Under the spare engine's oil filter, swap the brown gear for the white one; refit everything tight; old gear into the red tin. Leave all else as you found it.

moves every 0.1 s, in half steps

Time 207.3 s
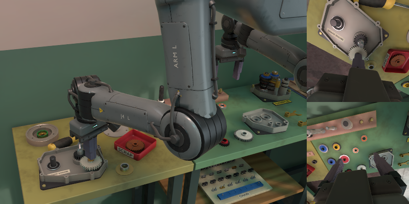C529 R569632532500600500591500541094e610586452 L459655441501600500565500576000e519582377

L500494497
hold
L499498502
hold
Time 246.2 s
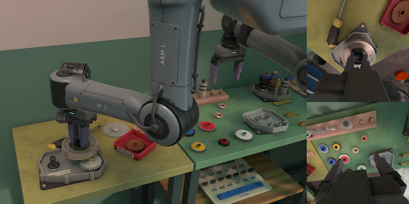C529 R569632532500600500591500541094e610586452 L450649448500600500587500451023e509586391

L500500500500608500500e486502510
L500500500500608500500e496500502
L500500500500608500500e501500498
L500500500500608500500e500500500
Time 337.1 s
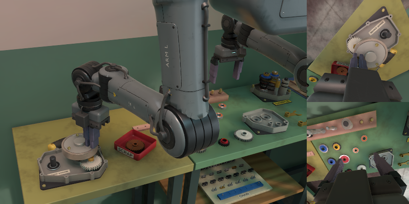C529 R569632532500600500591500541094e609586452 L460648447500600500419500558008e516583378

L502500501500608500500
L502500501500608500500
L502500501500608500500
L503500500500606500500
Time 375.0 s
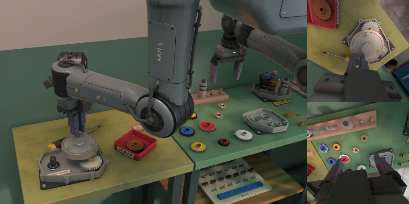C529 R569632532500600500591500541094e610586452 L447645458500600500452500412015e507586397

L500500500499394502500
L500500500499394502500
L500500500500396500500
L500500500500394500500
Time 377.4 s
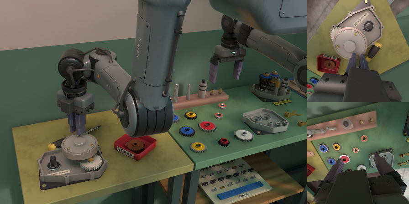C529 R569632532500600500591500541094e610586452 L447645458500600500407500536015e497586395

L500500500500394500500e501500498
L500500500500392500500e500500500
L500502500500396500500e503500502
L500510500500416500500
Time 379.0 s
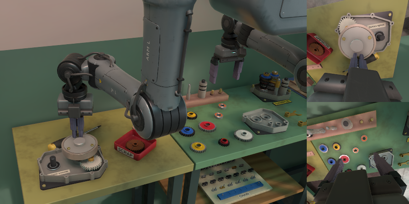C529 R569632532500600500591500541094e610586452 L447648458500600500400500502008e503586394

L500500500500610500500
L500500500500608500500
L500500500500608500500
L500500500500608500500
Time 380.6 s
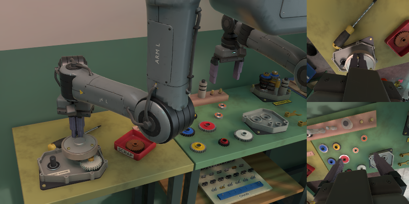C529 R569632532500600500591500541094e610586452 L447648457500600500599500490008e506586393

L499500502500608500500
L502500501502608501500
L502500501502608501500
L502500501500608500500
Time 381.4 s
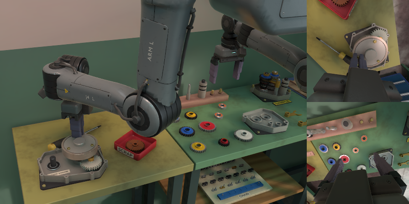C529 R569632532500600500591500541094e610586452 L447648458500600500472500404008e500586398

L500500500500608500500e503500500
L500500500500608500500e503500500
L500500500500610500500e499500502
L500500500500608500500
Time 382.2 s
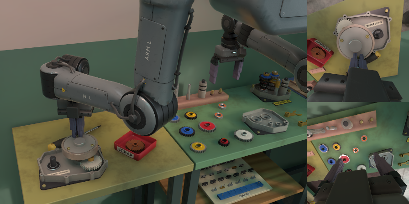C529 R569632532500600500591500541094e610586452 L447648458500600500400500503008e498586399

hold
hold
hold
hold
L500488500500462500500
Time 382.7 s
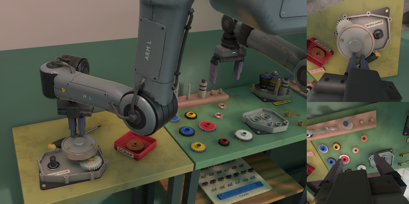C529 R569632532500600500591500541094e610586452 L447648458500600500400500502015e498586399

L500476500500422500500
L502482501500404500500
L500494500500400500500
L500500497500398500500
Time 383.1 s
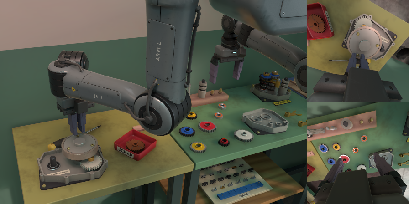C529 R569632532500600500591500541094e610586452 L447645458500600500426500432015e506586400

L500500500500398500500
L500500500500398500500
L500500500499398502500
L500500500499398502500
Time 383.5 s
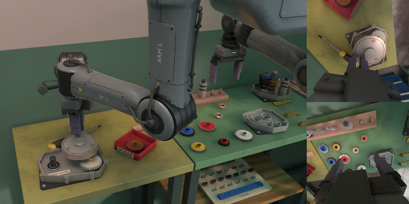C529 R569632532500600500591500541094e610586452 L447645458500600500496500400015e507586395

L500500500500398500500
L500500500500398500500
L500500500500398500500
L500500500500398500500
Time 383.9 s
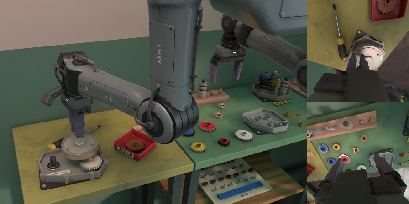C529 R569632532500600500591500541094e610586452 L447645458500600500568500426015e508586392

L500500500500398500500
L498500499500398500500
L500502500500404500500
L500512500500442500500
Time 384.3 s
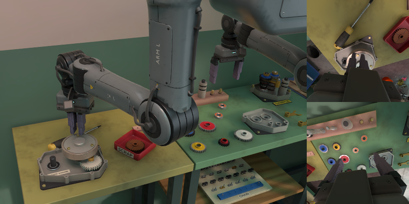C529 R569632532500600500591500541094e610586452 L447646458500600500599500489015e508586391

L500522500500480500486
L500516500
hold
hold
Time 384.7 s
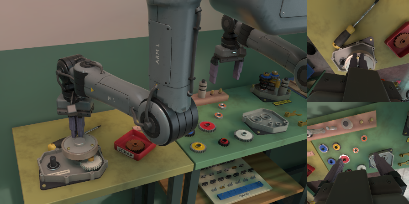C529 R569632532500600500591500541094e610586452 L447648458500600500600500493008e508586391

hold
hold
L499500502500508500500
L499500502499542502500
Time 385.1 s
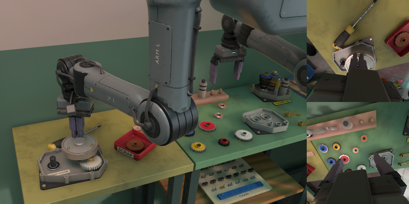C529 R569632532500600500591500541094e610586452 L447648458501600500600500490008e508586391

L499500502499580502500
L499500502502596501500
L500500500502598501500
L500500500500598500500
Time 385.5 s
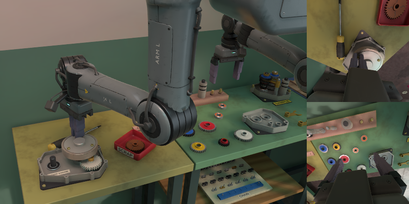C529 R569632532500600500591500541094e610586452 L447648458500600500565500424008e507586391

L499500502500598500500
L499500502500598500500
L499500502500600500500
L499500502500600500500e495500507
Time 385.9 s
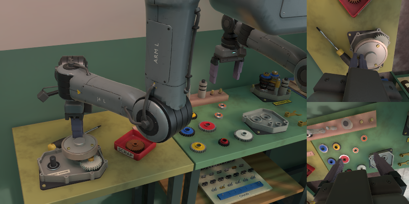C529 R569632532500600500591500541094e610586452 L447648458500600500496500400008e505586394

L500500500502600501500
L500500500502598501500
L500500500500598500500
L499500502498600499500
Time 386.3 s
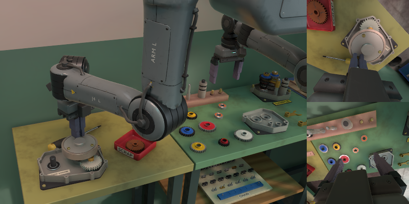C529 R569632532500600500591500541094e610586452 L447648458499600500429500430008e503586395

L499500502498592499510
L500500500500556500506
L500500500500520500500
hold
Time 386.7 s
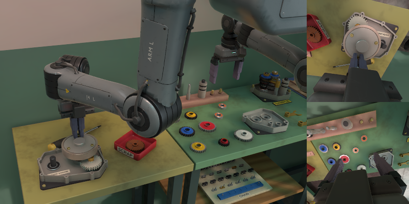C529 R569632532500600500591500541094e610586452 L447648458500600500409500459008e500586397

hold
hold
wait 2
L500488500
L500476500500492500500
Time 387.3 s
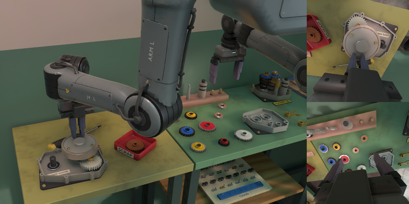C529 R569632532500600500591500541094e610586452 L447648458500600500409500459014e502586399

L500480503500458500500
L500492500500422500500
L499498492500406500500
L498500489500402500500
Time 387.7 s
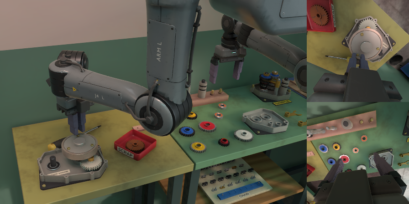C529 R569632532500600500591500541094e610586452 L447645458500600500433500426014e507586399

L497500483500402500500
L494500477500402500500
L493500468500402500500
L492500465500404500500
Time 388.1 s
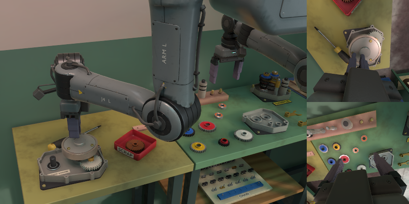C529 R569632532500600500591500541094e609586452 L446645452500600500511500401014e511586394

L494500464499402502500
L494500464499402502500
L492500465500404500500
L493500471500404500500
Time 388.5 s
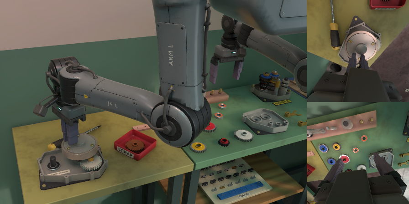C529 R569632532500600500591500541094e609586452 L445645444500600500575500434014e515585389

L497500480500402500500
L498500489500402500500
L498502496500404500500
L498504499500404500500
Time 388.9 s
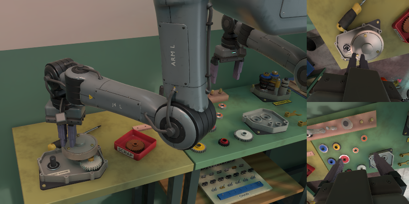C529 R569632532500600500591500541094e609586452 L444645442500600501600500503014e516584387

L501504498498402499500
L501504498498408499500
L500512500500444500500
L502520501500482500486
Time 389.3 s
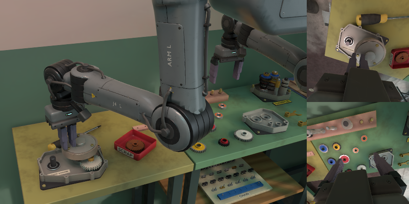C529 R569632532500600500591500541094e610586452 L444646441500600500580500560014e515584385

L502516501
hold
hold
hold
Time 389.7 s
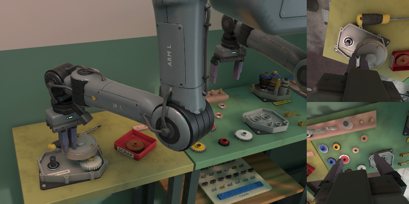C529 R569632532500600500591500541094e610586452 L444649441500600500579500561014e515585386

hold
hold
hold
hold
hold
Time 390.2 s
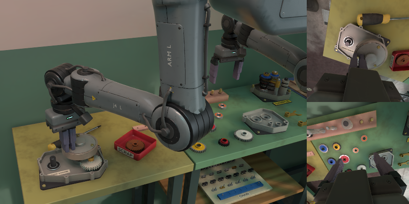C529 R569632532500600500591500541094e610586452 L444649441500600500579500561008e515585386

L499500502500544500500
L499500502500588500500
L502500501500604500500
L502500501500604500500
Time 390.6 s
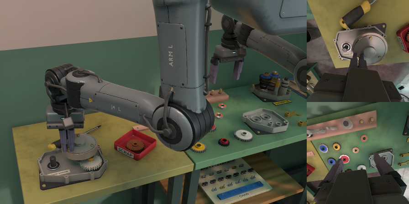C529 R569632532500600500591500541094e610586452 L444649441500600500600500502008e515585386

L502500501500604500500
L502500501500604500500
L502500501500604500500
L502500501500604500500
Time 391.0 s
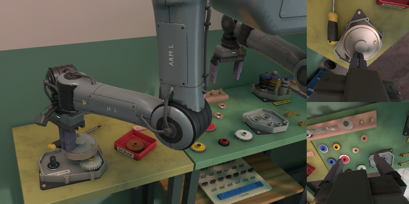C529 R569632532500600500591500541094e609586452 L444648441500600500572500430008e514585387

L500500500501604498500
L500500500500606500500
L500500500500606500500
L500500500500604500500
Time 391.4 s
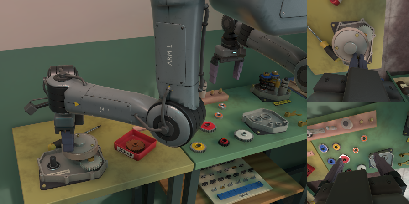C529 R569632532500600500591500541094e610586452 L444649441500600500510500400008e512585390

L500500500500604500500e490502510
L500500500500598500500
L500500500500560500500
L499500502500522500500
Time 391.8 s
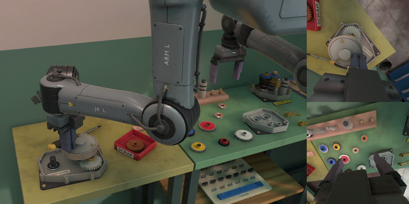C529 R569632532500600500591500541094e609586452 L444649441500600500446500416008e510586392

hold
hold
L499500502500498500510
L499500502500498500506
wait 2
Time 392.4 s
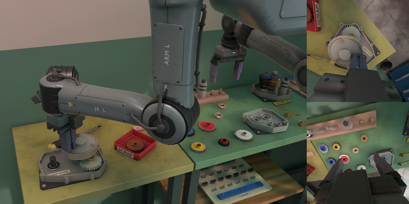C529 R569632532500600500591500541094e609586452 L444649441500600500446500416010e510586393

hold
L500500500
hold
hold
hold
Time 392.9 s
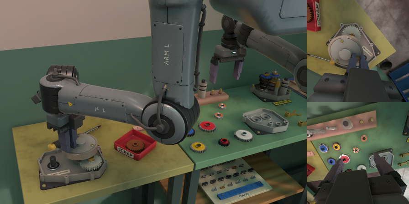C529 R569632532500600500591500541094e609586452 L444649441500600500447500415014e510586392

L500484500
L500472500
L500478503e522496518
L500494500500500500500e514498490
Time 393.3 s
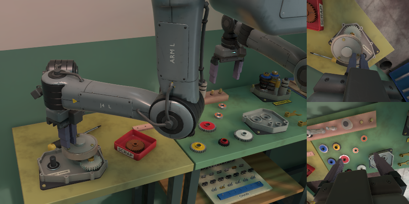C529 R569632532500600500591500541094e610586452 L444644442500600500447500415014e513585397

Le510498482
Le508498481
Le508498481
L504494501500490500540
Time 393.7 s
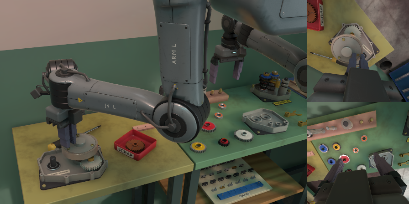C529 R569632532500600500591500541094e610586452 L444645442500600500447500415014e515585393

L519480501500458500540e524494483
L535470505500426500540e532490471
L544474504500410500540
L544480504500404500540
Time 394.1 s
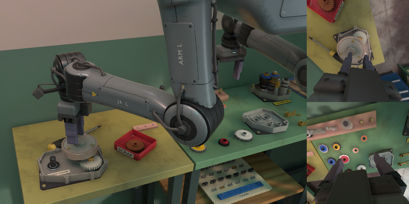C529 R569632532500600500591500541094e610585452 L450639442500600500492500400042e521583388

L543482505500402500538
L544484507500402500500
L544488507500402500500
L545490505500402500500
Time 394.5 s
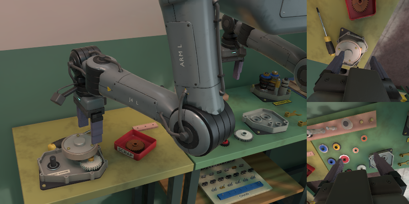C529 R569632532500600500591500541094e610585452 L460636444500600500562501422080e523581378

L545490505500400500500
L544490507501400498500
L544492507501402498500
L544494507501402498500
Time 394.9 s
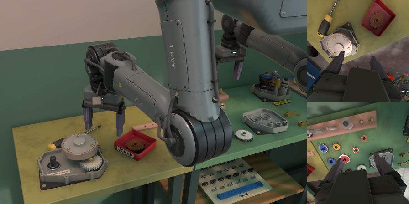C529 R569632532500600500591500541094e610585452 L470634445500600501599501486080e518580368

L543498505498404499500
L537500504498418499500
L520502502500454500500
L506502502501486498500
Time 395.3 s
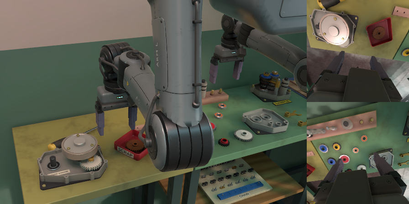C529 R569632532500600500591500541094e610585452 L478634446499600500591501541080e511578362

hold
hold
hold
hold
